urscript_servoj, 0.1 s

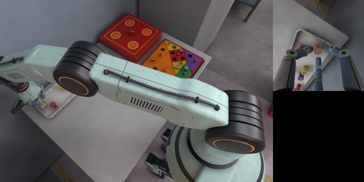R joints -22 67 44 -3 59 24, 639 262 829, 6 3 -100, 100 -2 6, 34, tips 0 -25 147, 21 12 146, -22 13 146. Torso joints 285. Base. Camera 84 231 1514, 30 -37 -88, -79 -61 -1
servoj([-0.3763, 1.1633, 0.7609, -0.0506, 1.0346, 0.4150])
rq_move(195)
set_thumb([0.000, -0.025, 0.147])
set_index([0.021, 0.012, 0.146])
set_middle([-0.022, 0.013, 0.146])
set_torso([0.285])
set_base([0.000, 0.000, 0.0000])

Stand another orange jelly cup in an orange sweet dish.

servoj([-0.3754, 1.1801, 0.7556, -0.0509, 1.0224, 0.4147])
rq_move(199)
set_thumb([0.000, -0.022, 0.146])
set_index([0.019, 0.011, 0.145])
set_middle([-0.020, 0.011, 0.145])
set_base([0.000, 0.000, -0.0001])
